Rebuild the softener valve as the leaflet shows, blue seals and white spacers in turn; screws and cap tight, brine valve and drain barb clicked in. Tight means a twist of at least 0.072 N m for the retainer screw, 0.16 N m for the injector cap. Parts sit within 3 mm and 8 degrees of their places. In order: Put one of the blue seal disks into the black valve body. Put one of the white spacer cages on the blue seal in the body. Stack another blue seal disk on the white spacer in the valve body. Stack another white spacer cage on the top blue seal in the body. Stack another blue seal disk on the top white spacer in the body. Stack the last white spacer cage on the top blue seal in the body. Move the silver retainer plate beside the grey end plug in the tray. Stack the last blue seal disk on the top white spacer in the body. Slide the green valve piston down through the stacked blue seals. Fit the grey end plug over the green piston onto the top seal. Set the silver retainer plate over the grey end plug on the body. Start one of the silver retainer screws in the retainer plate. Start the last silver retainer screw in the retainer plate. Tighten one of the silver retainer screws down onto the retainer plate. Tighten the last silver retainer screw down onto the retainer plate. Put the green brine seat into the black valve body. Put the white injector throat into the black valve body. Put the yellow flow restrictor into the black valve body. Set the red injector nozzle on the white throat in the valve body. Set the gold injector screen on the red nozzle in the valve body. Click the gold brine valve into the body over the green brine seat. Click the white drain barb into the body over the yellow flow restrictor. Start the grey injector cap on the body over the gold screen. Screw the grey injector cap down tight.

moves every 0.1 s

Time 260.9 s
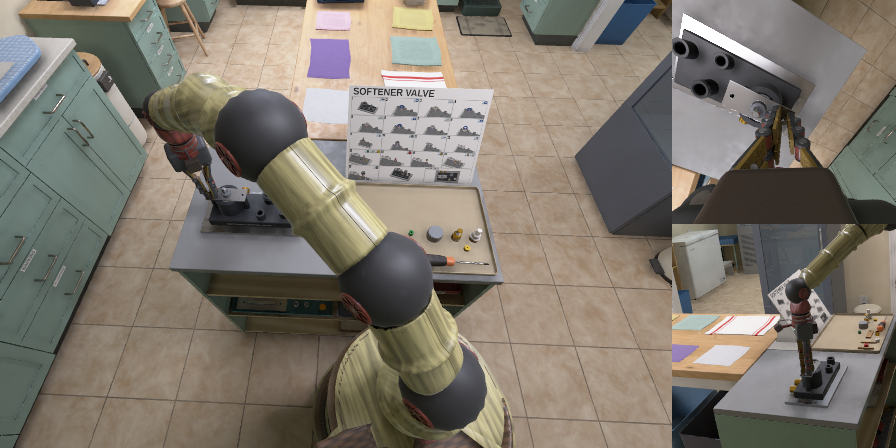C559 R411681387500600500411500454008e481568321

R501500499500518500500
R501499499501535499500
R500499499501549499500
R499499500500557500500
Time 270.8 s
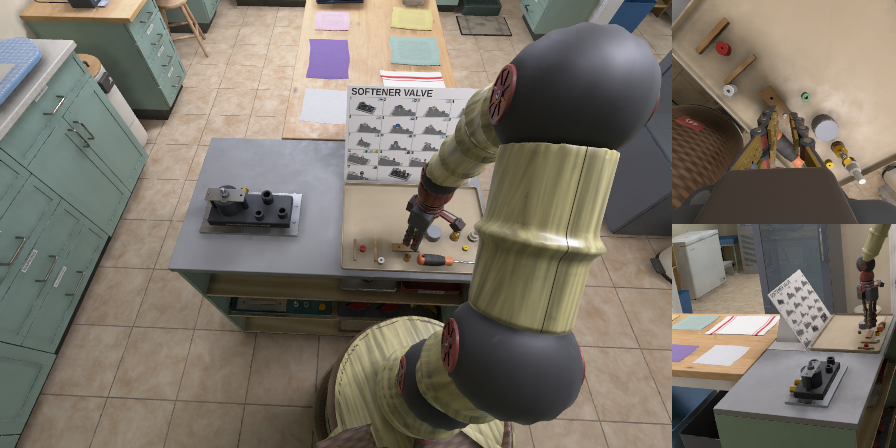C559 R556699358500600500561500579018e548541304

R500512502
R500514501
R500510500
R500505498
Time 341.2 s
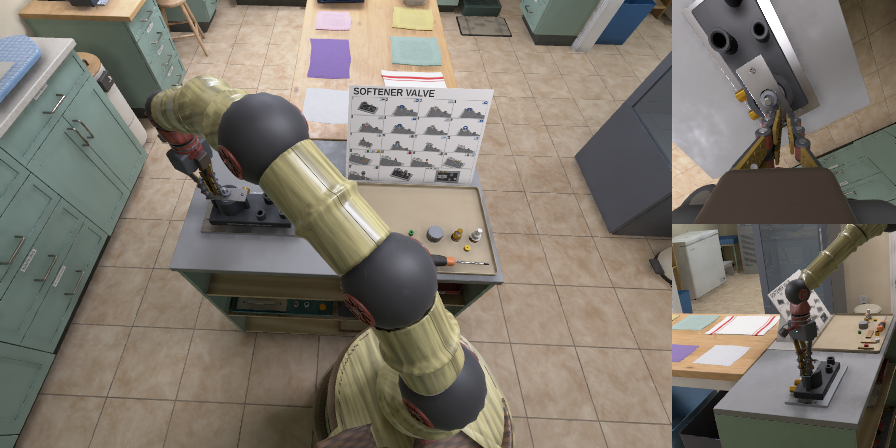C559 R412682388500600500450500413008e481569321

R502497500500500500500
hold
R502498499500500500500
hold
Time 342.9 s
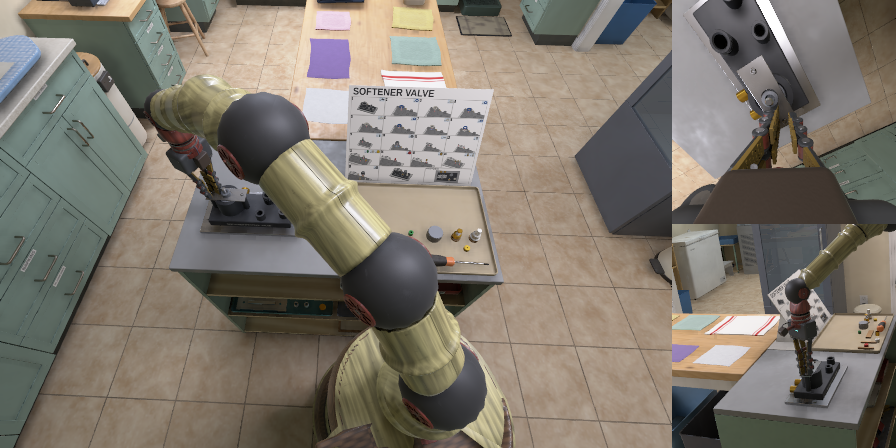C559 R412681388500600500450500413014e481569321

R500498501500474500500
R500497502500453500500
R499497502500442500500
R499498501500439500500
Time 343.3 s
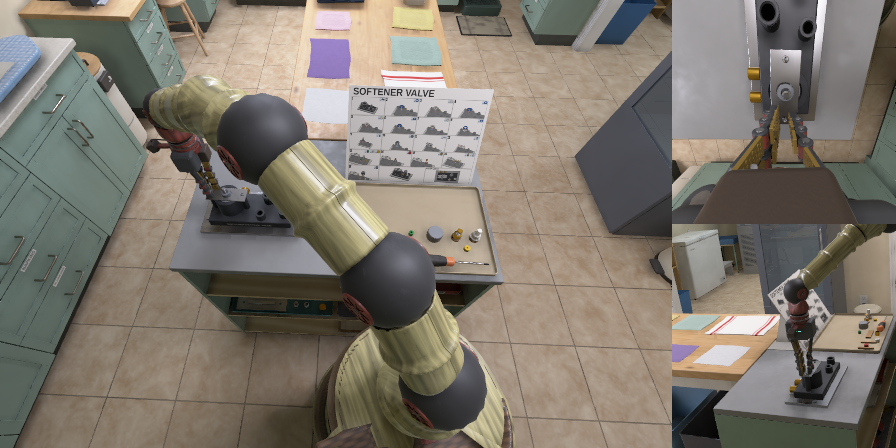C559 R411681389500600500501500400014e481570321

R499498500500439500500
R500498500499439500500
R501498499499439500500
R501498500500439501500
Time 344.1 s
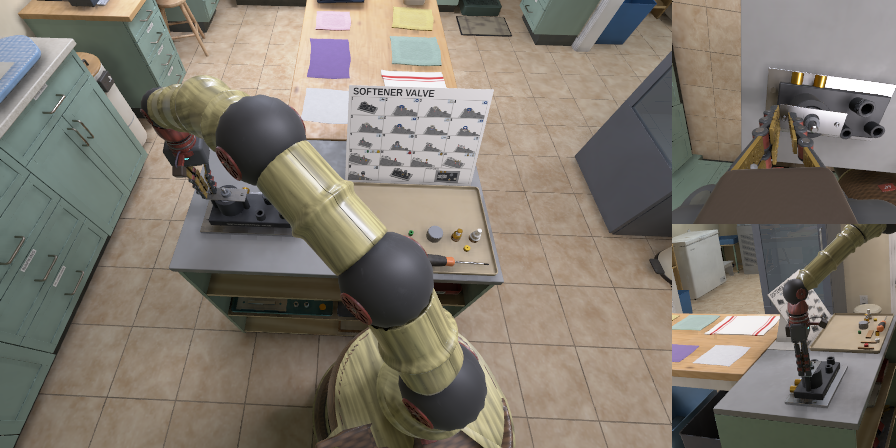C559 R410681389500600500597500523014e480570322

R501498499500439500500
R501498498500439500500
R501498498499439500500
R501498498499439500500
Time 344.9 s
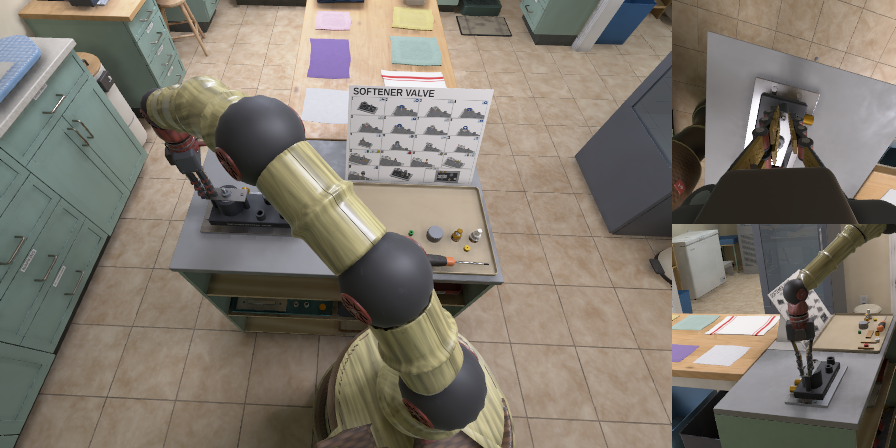C559 R410681389500600500474500597014e480570322

R502498498500440500500
R503498498500439501500
R503498497500439501500
R503499497500439500500
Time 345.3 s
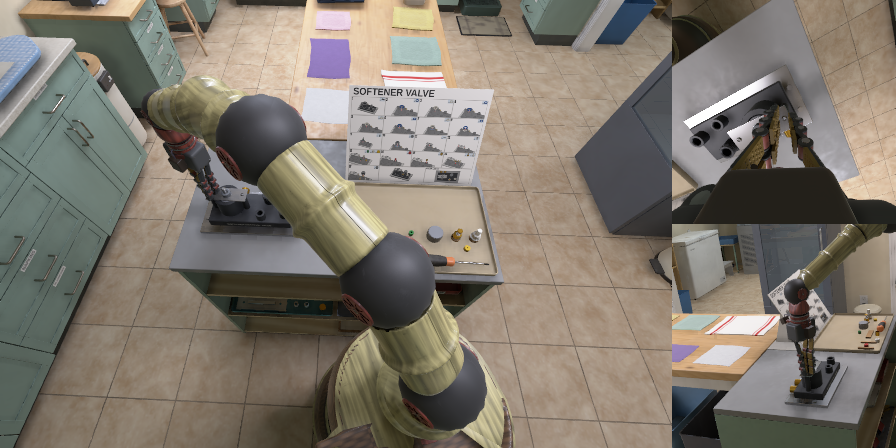C559 R410681388500600500407500536014e480570321

R503500496500439500500
R503501497500444500500
R503499498500465501500
hold
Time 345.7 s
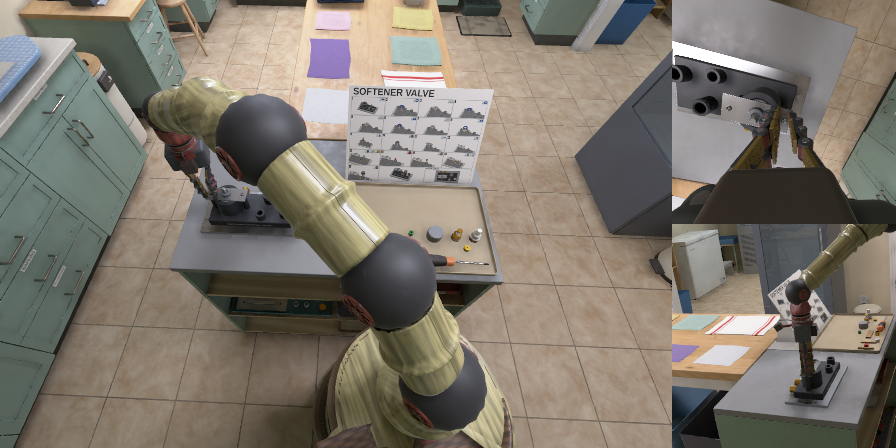C559 R411681387500600500403500475014e480569321

R502499499500498500500
hold
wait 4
R501498499500500500493
R501498499500500500493
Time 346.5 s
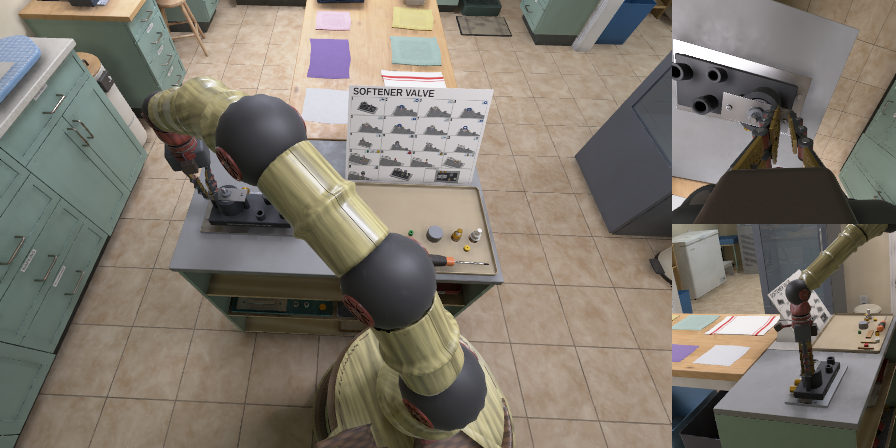C559 R411682387500600500404500474014e480569321

R501498499500500500493
hold
hold
R502498499500500500488
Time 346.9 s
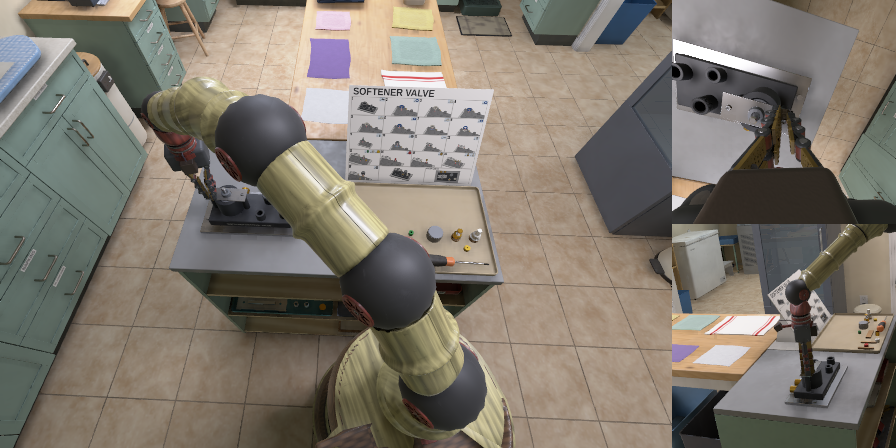C559 R411682387500600500404500474009e480569321

R502498499
hold
hold
hold
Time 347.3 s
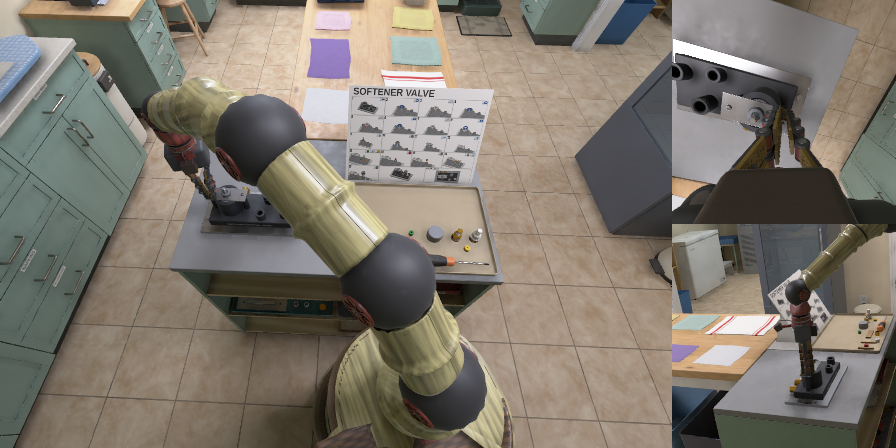C559 R411682387500600500404500473008e480569321

hold
hold
R501498499500518500500
R500498499500537500500
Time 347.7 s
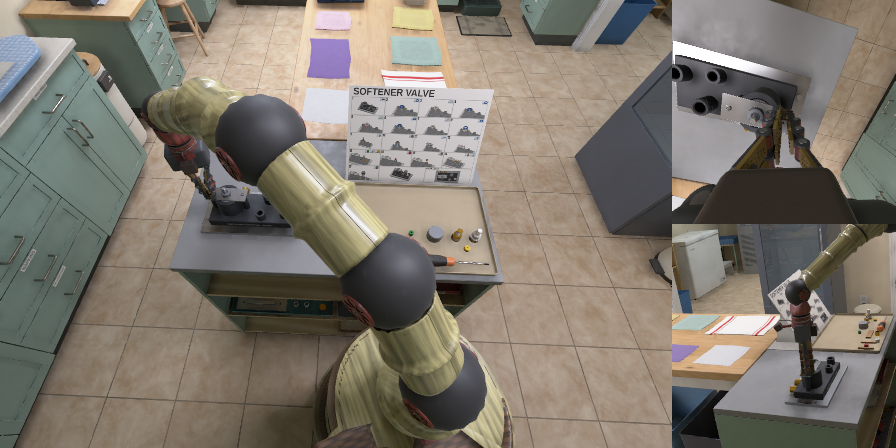C559 R411682387500600500402500481007e480569321

R499498499500552500500
R499498500501557500500
R499498501501560500500
R499498501500561500500
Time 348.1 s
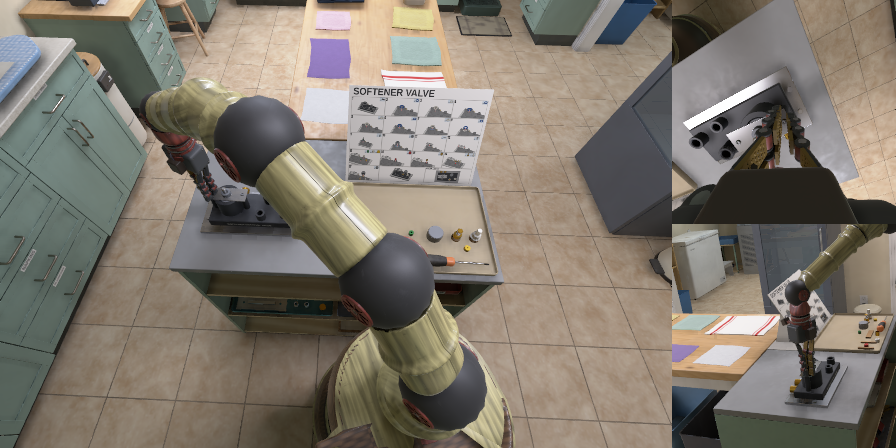C559 R410682387500600500411500545007e480570321

R499498502500562500500
R499498502500562500500
R500498503501562500500
R501498503501561500500
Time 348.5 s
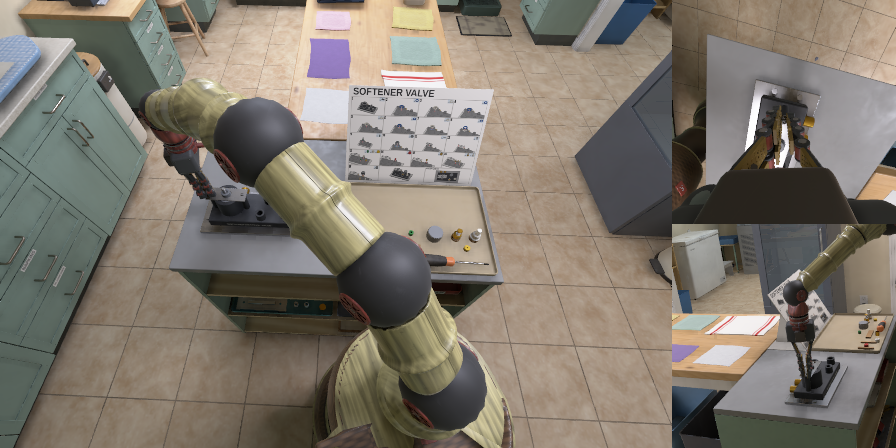C559 R409682388500600500475500597007e479571322

R502498503501561500500
R502498503500561500500
R503498503500562500500
R503498503501562500500
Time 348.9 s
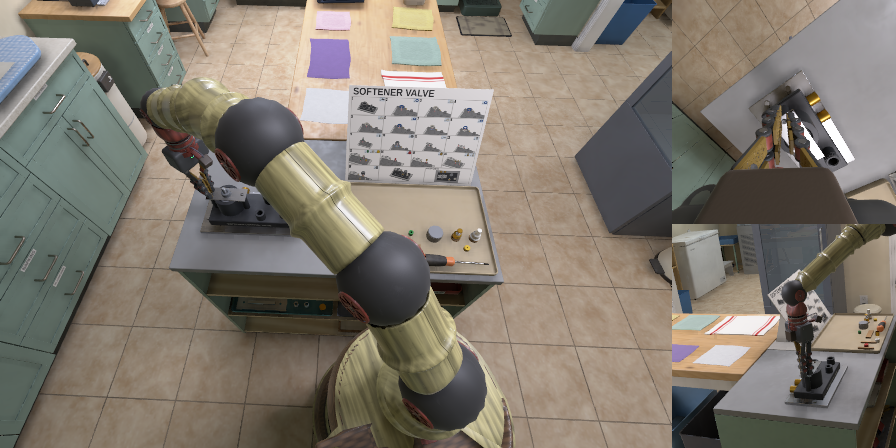C559 R409682390500600500565500576007e479572323

R504498502501561500500
R504498501501560500500
R504498501500556500500
R504498500500548500500
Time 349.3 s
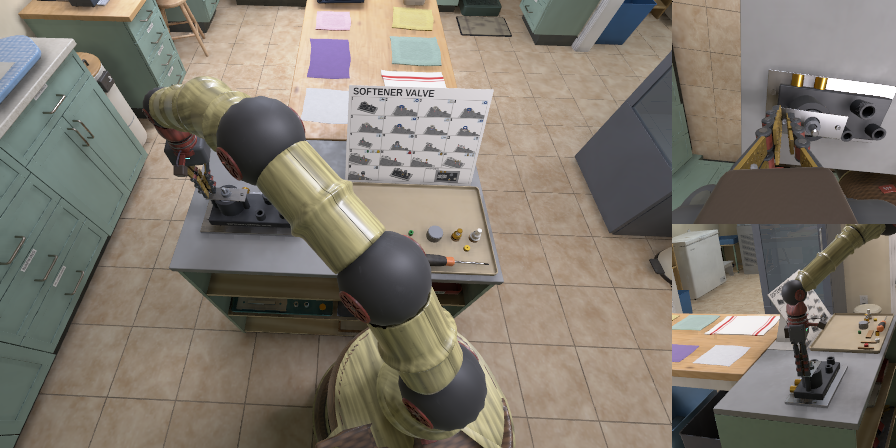C559 R410682391500600500600500504007e480572323

R503498500500530500500
hold
hold
hold
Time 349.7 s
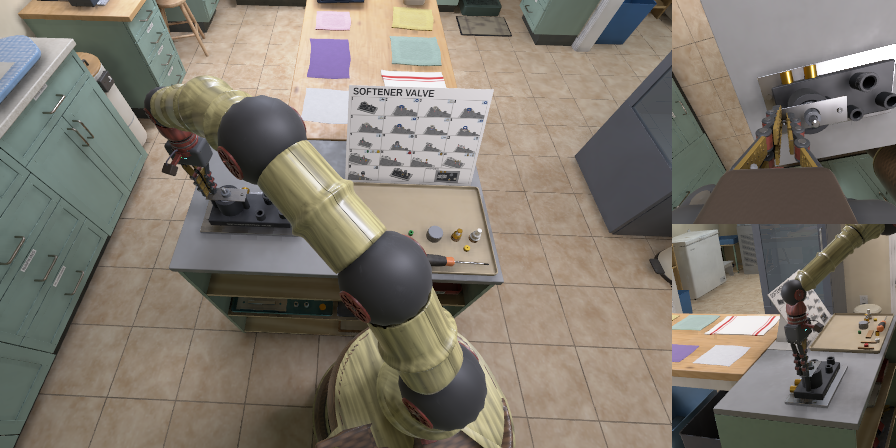C559 R410682391500600499597500478007e480571323

R502498499501511500500
R502498499501521500500
R502498499500518500500
R501498499500508500500
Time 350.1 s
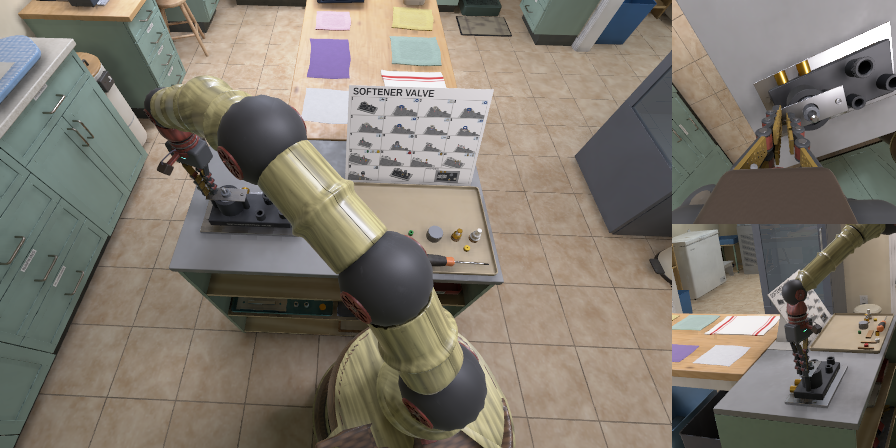C559 R411682391500600500591500460007e480571323

hold
hold
R501498499500512500500
R502498498500521500500
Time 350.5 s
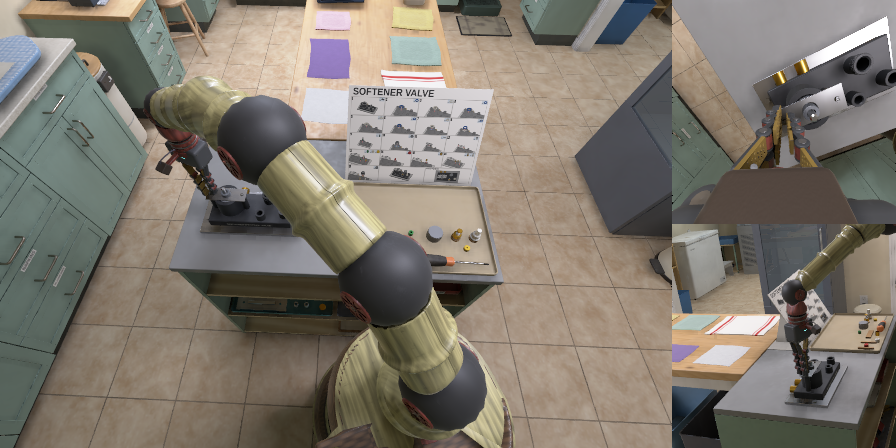C559 R411682391500600500590500457007e480571323

R502498498500518501500
R501498499500508501500
hold
hold
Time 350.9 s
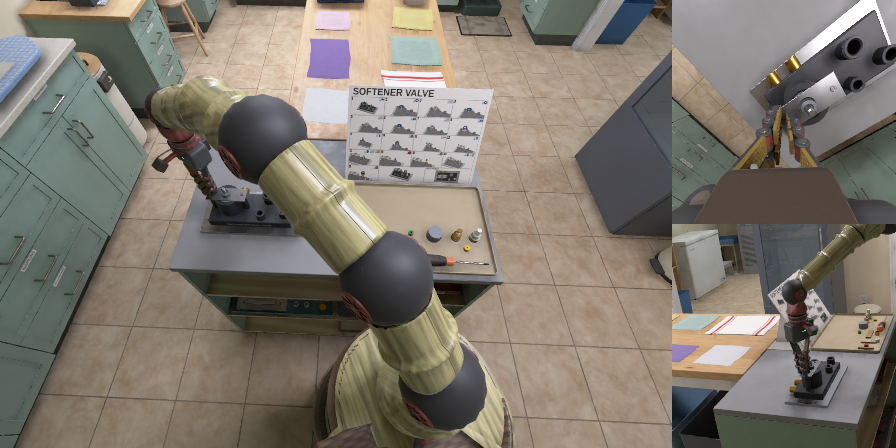C559 R411682390500600500580500440007e480571322

R501497499500500500510
R501497499500500500508
hold
R501497499
hold
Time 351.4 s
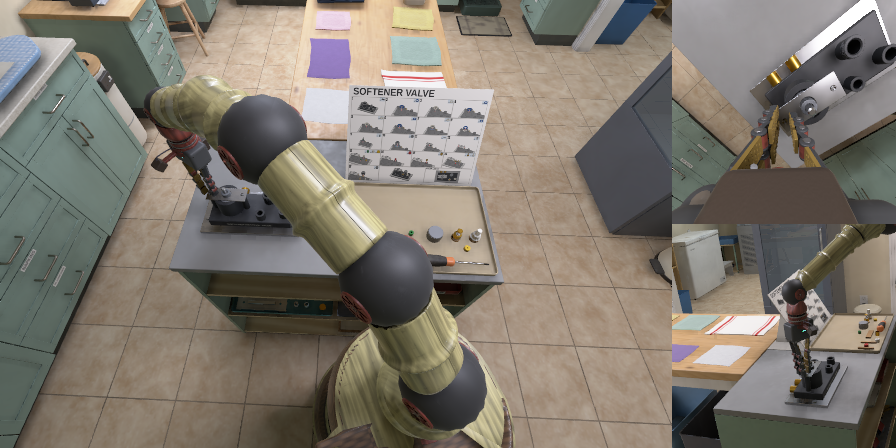C559 R411681390500600500580500440016e480571322

hold
hold
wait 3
R501487499500500500509
R502476499
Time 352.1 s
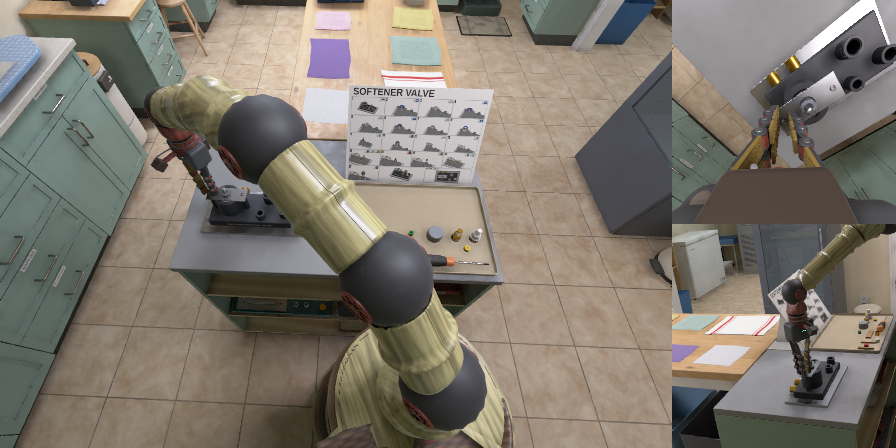C559 R411681390501600499580499440015e480570322

R505469499
R513473497
R529479496500499500500
R545486494500498500500
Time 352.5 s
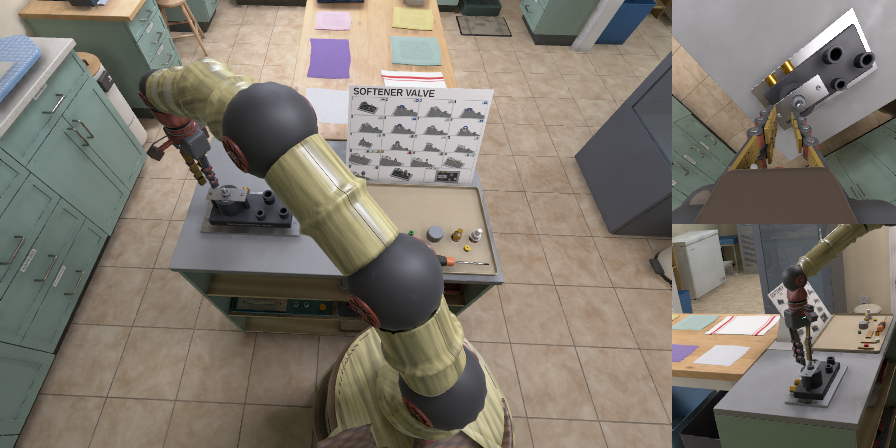C559 R416670389500600500581500441024e485563319

R559492492500496500500
R564494490500494500500
R567498489500493500500
R566500490500492500500
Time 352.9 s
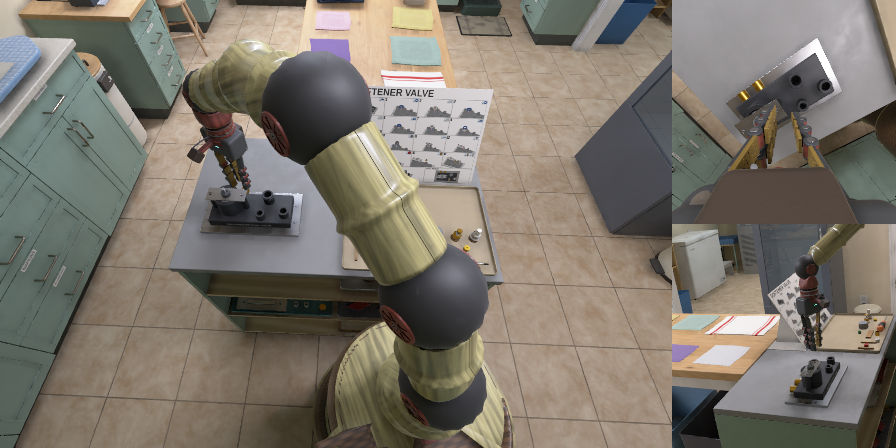C559 R437669387500600500584501446024e500551313

R566503490500492499500
R566503491500491499500
R566505490499490499500
R567505490499490499500
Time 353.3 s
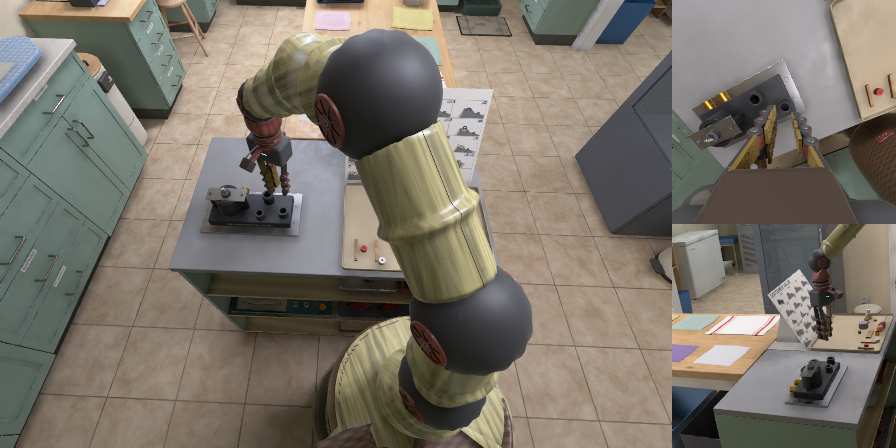C559 R466671383499600500591501458024e513544308

R566506490500490499500
R566507490500490499500
R566508490500490499500
R566509490500490499500
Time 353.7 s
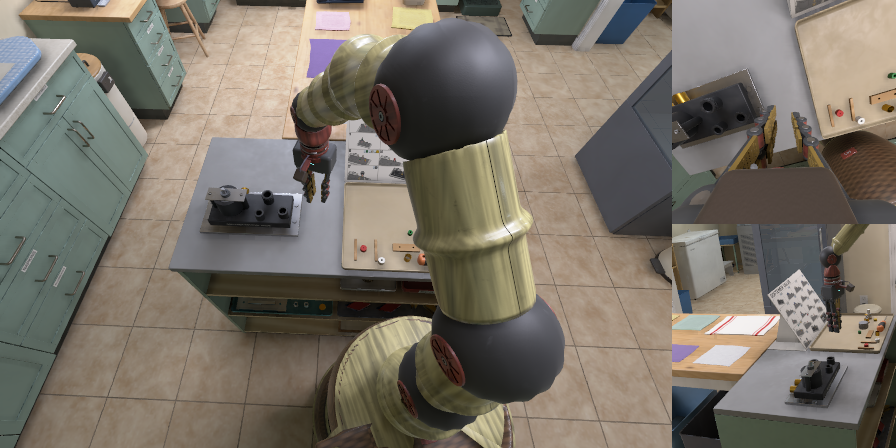C559 R488674379499600500595501469024e524540304

R566510491500490499500
R565512490500490499500
R565513491500491499500
R565514491500491499500
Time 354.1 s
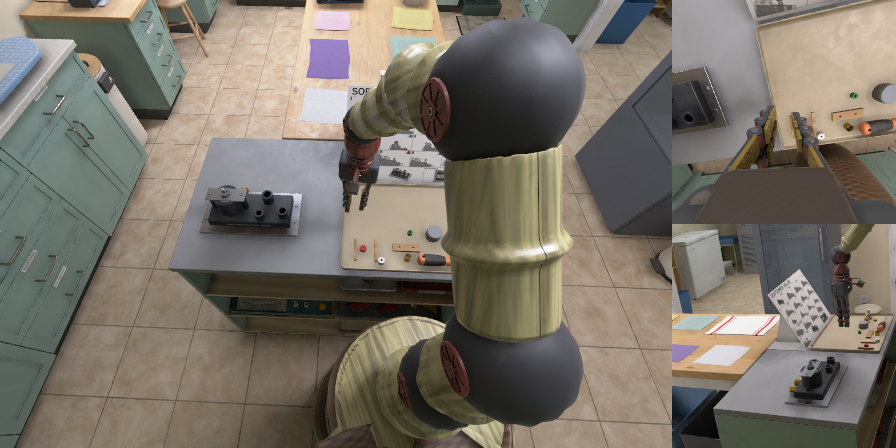C559 R517680375499600500599501484024e534539301

R565516491500492499500
R563518491500493499500
R560521491500494499500
R555524491500495498500
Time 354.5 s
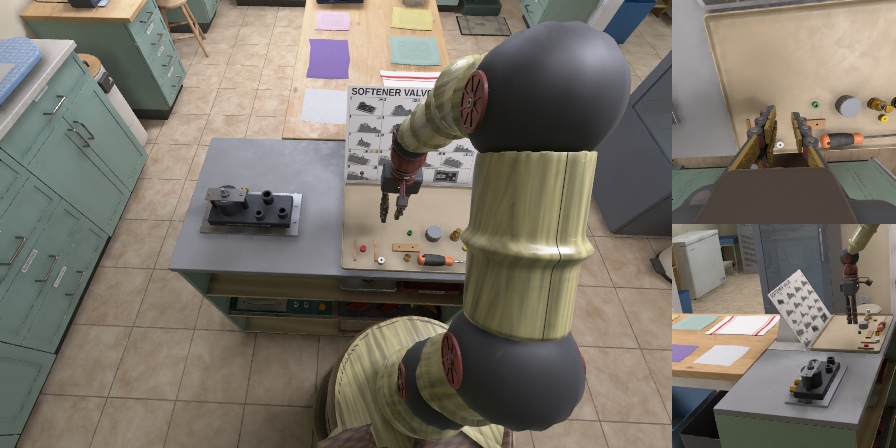C559 R539686373498600500600502493024e542540303

R545526493
R534525495
R521522497
R510516499
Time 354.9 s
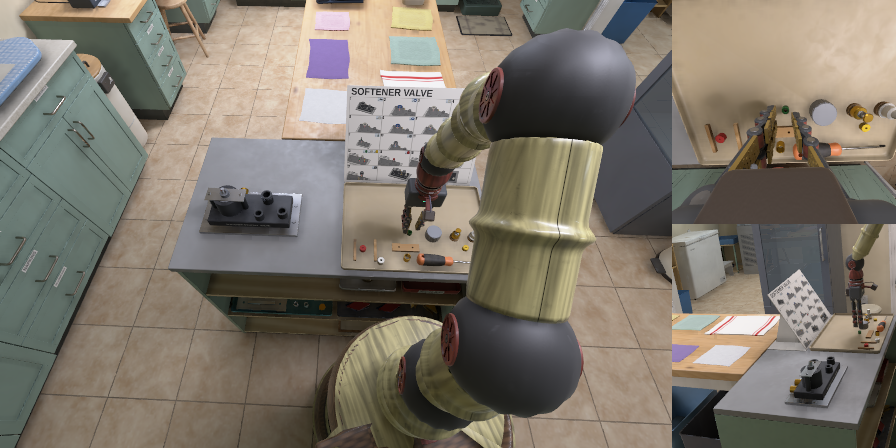C559 R556698370499600500600501496024e548545309

R503509499
hold
hold
hold
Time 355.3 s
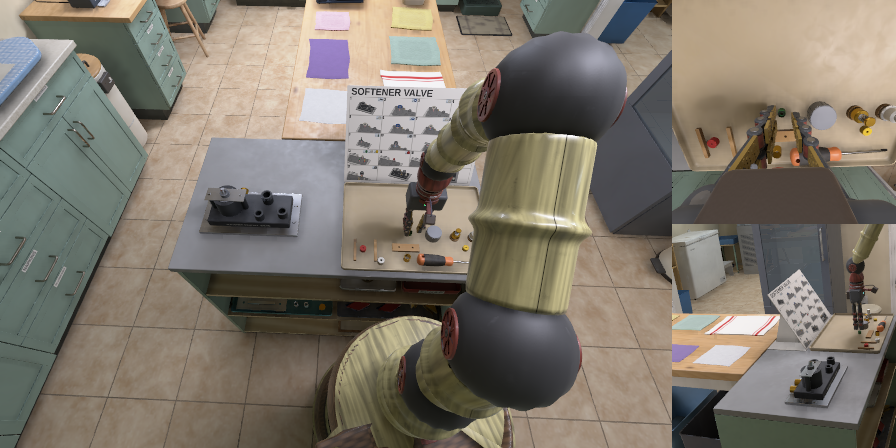C559 R557700370500600500600500496024e549546310

hold
hold
R498499500
hold
hold
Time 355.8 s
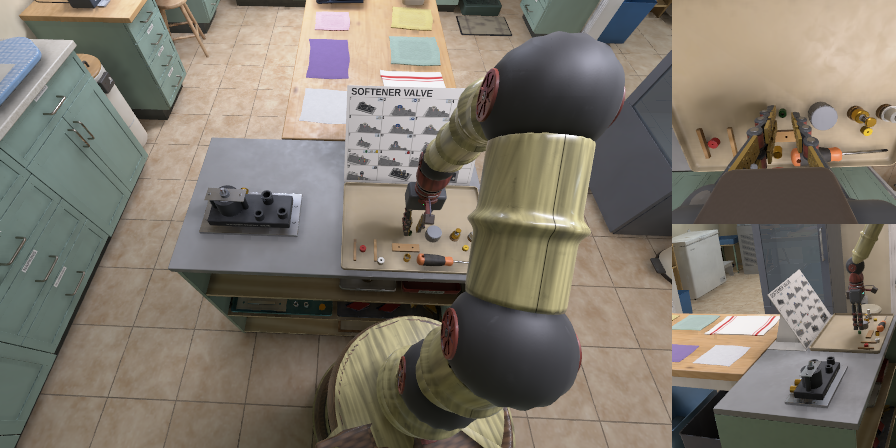C559 R557700370500600500600500496024e548546311

hold
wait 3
R499505500
R499512500
R499514500
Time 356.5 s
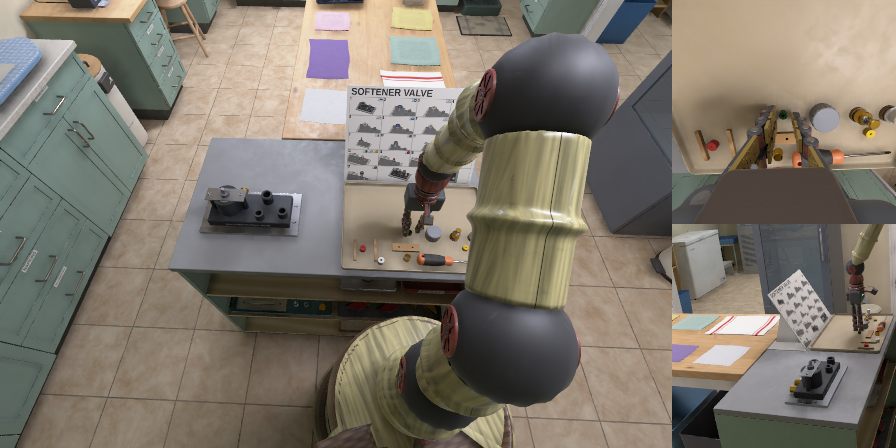C559 R557702371500600500600500496024e549548313

R500510500
hold
R500500498
hold
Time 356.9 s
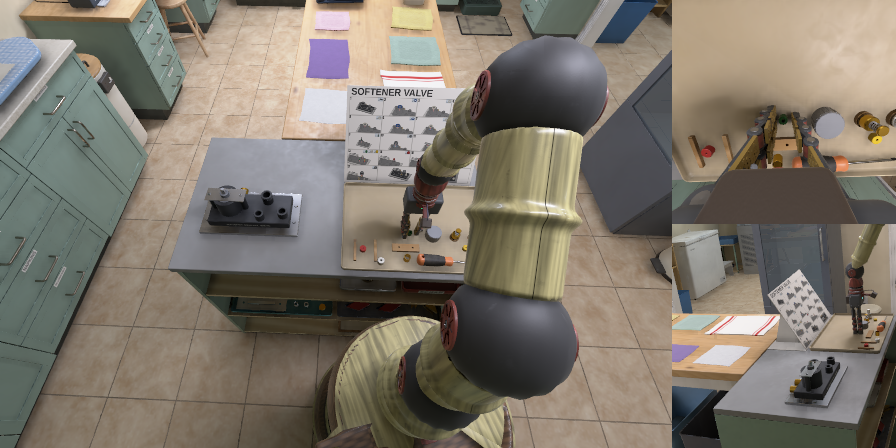C559 R557706371500600500600500496024e549549314

hold
hold
R500498499500500500485
hold
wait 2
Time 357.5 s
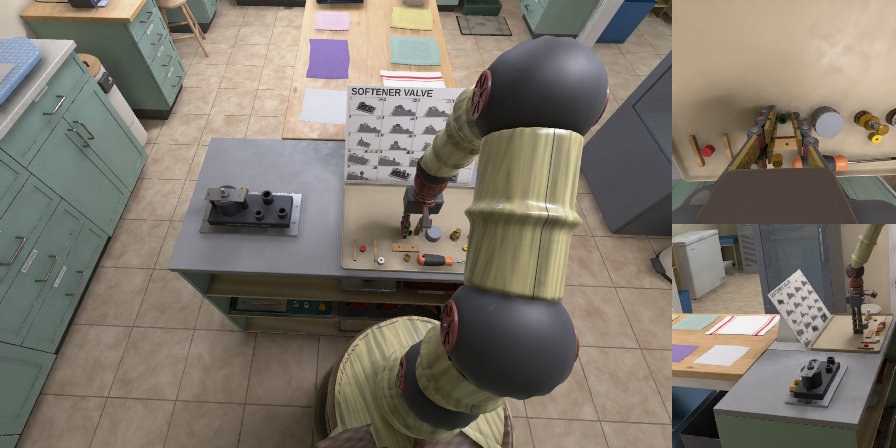C559 R557706371500600500600500496024e549549314

R499499499
hold
hold
hold
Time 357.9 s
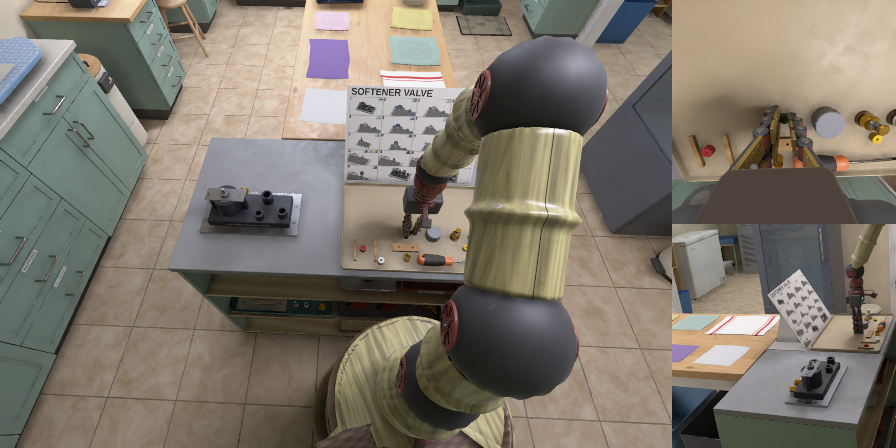C559 R557706371500600500600500496013e549549314

hold
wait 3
R497488499
R492477499
R476468501
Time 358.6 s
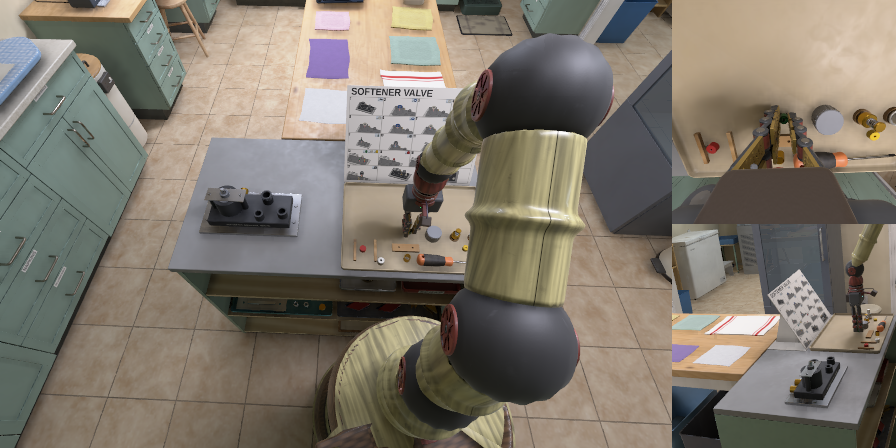C559 R555702370500600500600500496013e548547311

R459468502
R445471505
R439476504
R436480505
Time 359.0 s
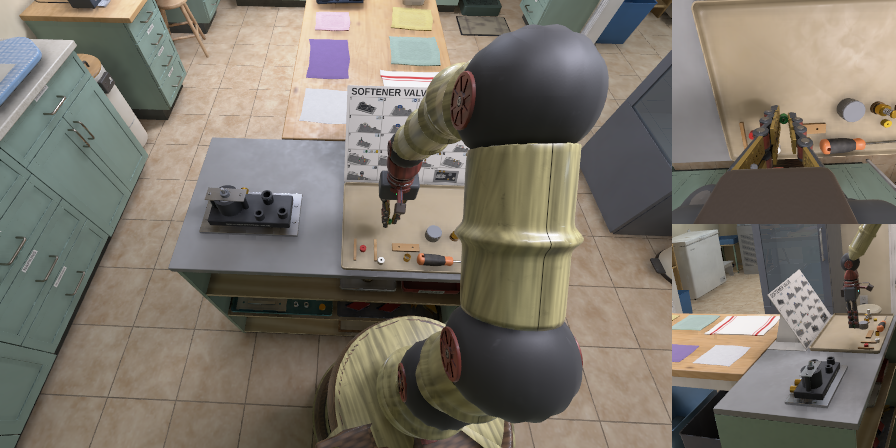C559 R536691372501600500600499496013e539542305

R435482504
R434485504
R434487504
R434489505
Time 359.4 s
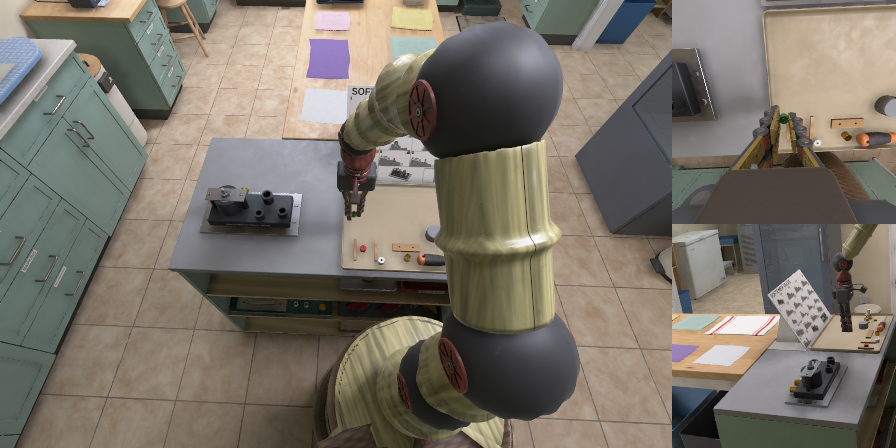C559 R510685374501600500600499496013e529541304

R434491505
R434492505
R434494505
R434495505
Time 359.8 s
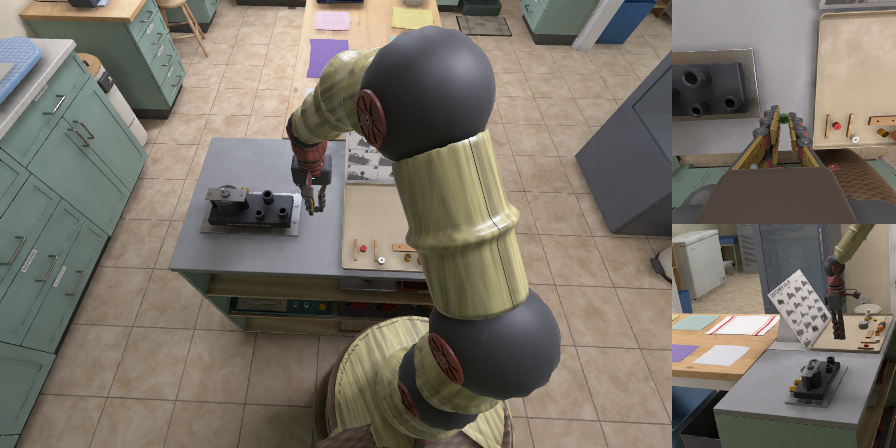C559 R487682376501600500600499496013e519543306

R434497505
R435500504
R439503504
R448506504
